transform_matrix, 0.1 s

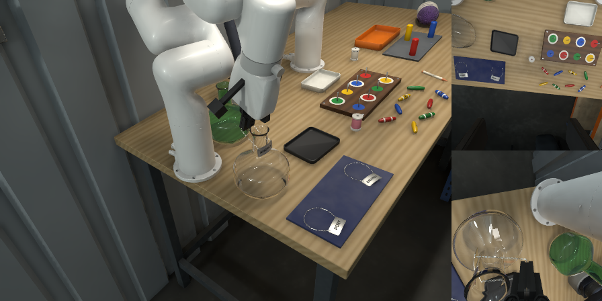R 202 -295 167, -29 9 -95, -91 28 31, 0. L 391 -11 401, 0 0 -100, 0 100 0, 89. Camera 568 -834 584, -50 62 -61, 82 57 -9
right matrix: -0.293 -0.910 -0.293 0.202 -0.956 0.277 0.093 -0.295 -0.004 0.308 -0.951 0.167; gripper: 0.000
left matrix: -1.000 0.001 0.000 0.391 0.001 1.000 0.000 -0.011 0.000 0.000 -1.000 0.401; gripper: 0.089

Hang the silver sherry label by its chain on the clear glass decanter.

right matrix: -0.292 -0.910 -0.294 0.202 -0.956 0.277 0.093 -0.295 -0.003 0.308 -0.951 0.167; gripper: 0.015
